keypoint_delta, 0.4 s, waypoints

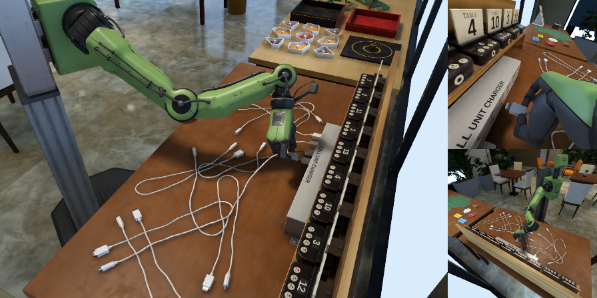R 190 659 730, 30 94 -15, -46 0 -89, 6, tips 17 32 107, 19 60 109, 7 45 62, -11 44 55. Base. Camera 1536, 0 65 76, 100 -1 0

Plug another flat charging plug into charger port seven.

R498499499498499495503499505t502507497i501491495m500500500r500499500 B524500500
